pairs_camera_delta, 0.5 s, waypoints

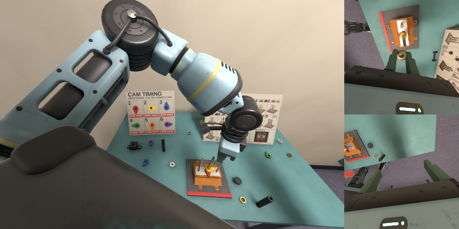R 503 125 288, -1 75 66, 100 4 -3, 109. L 182 155 429, 0 76 65, 42 -59 69, 22. Base. Camera 598, 0 -76 -65

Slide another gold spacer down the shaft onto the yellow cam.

R: position x=+0 y=+0 z=+0 | L: position x=-16 y=-2 z=+14 rotation rx=-0.2 ry=+0.1 rz=+0.0 grip=-5 | base forward=+0 left=+0 turn_left=+0.0
